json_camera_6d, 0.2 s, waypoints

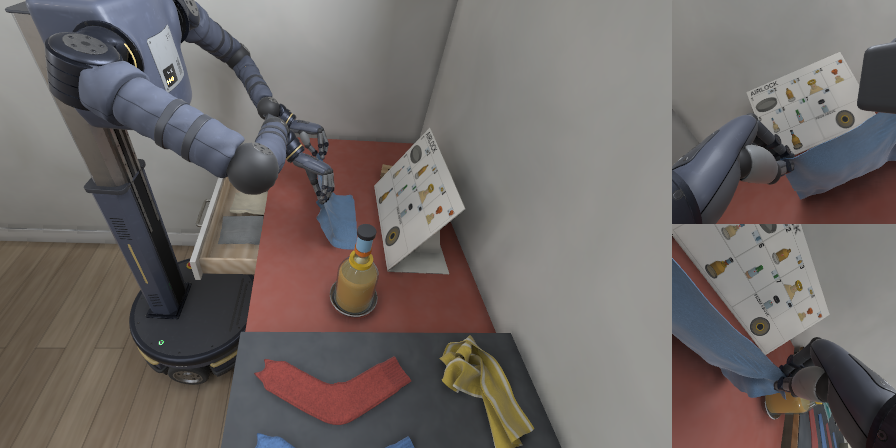R -42 -73 989, 8 95 31, 100 -8 -2, 0, tips 16 46 125, 22 56 127, 4 50 126, -13 47 122, -28 49 109. L -51 -226 1149, 35 85 38, -93 29 23, 0, tips 14 -40 125, 21 -51 126, 4 -48 126, -13 -47 122, -28 -49 110. Base. Camera 1572, 8 -72 -69
{"right": {"position": [-0.042, -0.073, 0.989], "rotation": [-0.006, -0.307, 0.952, 0.997, -0.081, -0.019], "gripper": 0.000, "thumb": [0.016, 0.046, 0.125], "index": [0.022, 0.056, 0.127], "middle": [0.004, 0.050, 0.126], "ring": [-0.013, 0.047, 0.122], "little": [-0.028, 0.049, 0.109]}, "left": {"position": [-0.051, -0.226, 1.149], "rotation": [-0.083, 0.435, -0.896, -0.931, 0.286, 0.225], "gripper": 0.000, "thumb": [0.014, -0.040, 0.125], "index": [0.021, -0.051, 0.126], "middle": [0.004, -0.048, 0.126], "ring": [-0.013, -0.047, 0.122], "little": [-0.028, -0.049, 0.110]}, "base": [0.000, 0.000, 0.000]}

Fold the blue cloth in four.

{"right": {"position": [-0.059, -0.066, 0.995], "rotation": [-0.004, -0.301, 0.954, 0.996, -0.087, -0.023], "gripper": 0.000, "thumb": [0.017, 0.063, 0.119], "index": [0.021, 0.044, 0.122], "middle": [0.005, 0.045, 0.123], "ring": [-0.013, 0.048, 0.121], "little": [-0.028, 0.049, 0.109]}, "left": {"position": [-0.069, -0.219, 1.155], "rotation": [-0.088, 0.434, -0.897, -0.927, 0.295, 0.234], "gripper": 0.000, "thumb": [0.016, -0.057, 0.119], "index": [0.020, -0.040, 0.122], "middle": [0.005, -0.044, 0.124], "ring": [-0.013, -0.047, 0.122], "little": [-0.027, -0.050, 0.109]}, "base": [0.000, 0.000, 0.000]}
